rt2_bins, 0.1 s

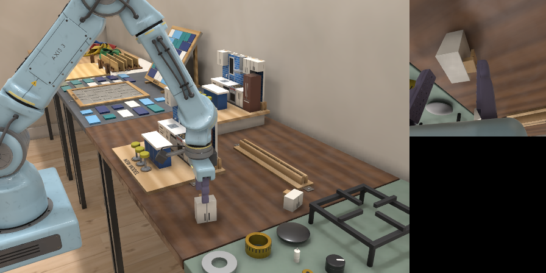R 479 -140 80, 0 1 -100, 25 97 1, 54. Base. Camera 88 -906 568, 44 82 -38, 88 -48 -2

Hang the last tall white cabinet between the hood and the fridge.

0 129 127 121 128 128 128 62 128 128 128
